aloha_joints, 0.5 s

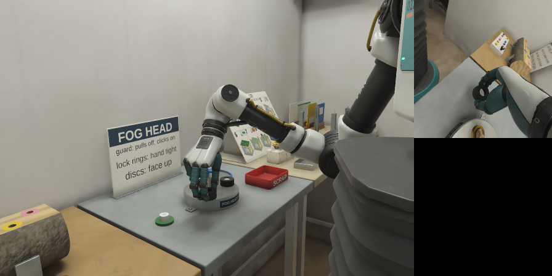R joints 13 20 111 57 -103 -52, 416 -214 943, 0 0 -100, 27 96 -1, 35, tips 15 21 124, 24 71 125, 6 71 125, -10 43 56, -22 42 51. Torso joints 434. Camera 228 472 1234, 26 -94 -21, -97 -26 -3
[0.221, 0.355, 1.943, 1.002, -1.793, -0.908, 0.37, 0.015, 0.021, 0.124, 0.024, 0.071, 0.125, 0.006, 0.071, 0.125, -0.010, 0.043, 0.056, -0.022, 0.042, 0.051, 0.434]

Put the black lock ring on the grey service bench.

[0.154, 0.267, 1.822, 0.873, -1.670, -1.039, 0.21, 0.016, 0.036, 0.121, 0.023, 0.064, 0.124, 0.006, 0.064, 0.123, -0.010, 0.043, 0.056, -0.021, 0.041, 0.052, 0.434]
